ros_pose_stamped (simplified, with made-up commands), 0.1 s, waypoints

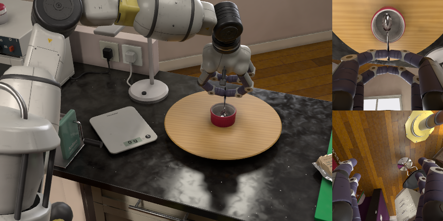R 337 -647 305, 0 0 -100, 0 100 0, 202, tips 29 -117 235, 29 116 235, -29 116 235, -29 -116 235. L 681 874 111, 15 37 -92, -93 37 0, 0, tips 29 13 210, 29 -10 210, -29 -10 210, -29 11 210. Camera 275 -476 1011, 12 81 -58, 99 -16 -3
right_pose: {position: {x: 0.3369, y: -0.6472, z: 0.3052}, orientation: {x: 0.000, y: 1.000, z: 0.000, w: 0.000}}
right_gripper: {position: 0.2017}
right_thumb: {thumb_x: 0.0295, thumb_y: -0.1166, thumb_z: 0.2347}
right_index: {index_x: 0.0295, index_y: 0.1164, index_z: 0.2347}
right_middle: {middle_x: -0.0295, middle_y: 0.1164, middle_z: 0.2347}
right_ring: {ring_x: -0.0295, ring_y: -0.1164, ring_z: 0.2347}
left_pose: {position: {x: 0.6806, y: 0.8743, z: 0.1111}, orientation: {x: -0.551, y: 0.810, z: 0.114, w: 0.168}}
left_gripper: {position: 0.0000}
left_thumb: {thumb_x: 0.0295, thumb_y: 0.0127, thumb_z: 0.2098}
left_index: {index_x: 0.0295, index_y: -0.0099, index_z: 0.2101}
left_middle: {middle_x: -0.0295, middle_y: -0.0101, middle_z: 0.2105}
left_ring: {ring_x: -0.0295, ring_y: 0.0110, ring_z: 0.2102}

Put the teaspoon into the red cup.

right_pose: {position: {x: 0.3370, y: -0.6472, z: 0.3051}, orientation: {x: 0.000, y: 1.000, z: 0.000, w: 0.000}}
left_pose: {position: {x: 0.6814, y: 0.8744, z: 0.1042}, orientation: {x: -0.550, y: 0.811, z: 0.112, w: 0.166}}
left_gripper: {position: 0.0004}
left_thumb: {thumb_x: 0.0295, thumb_y: 0.0111, thumb_z: 0.2090}
left_index: {index_x: 0.0295, index_y: -0.0060, index_z: 0.2077}
left_middle: {middle_x: -0.0295, middle_y: -0.0051, middle_z: 0.2075}
left_ring: {ring_x: -0.0295, ring_y: 0.0061, ring_z: 0.2081}
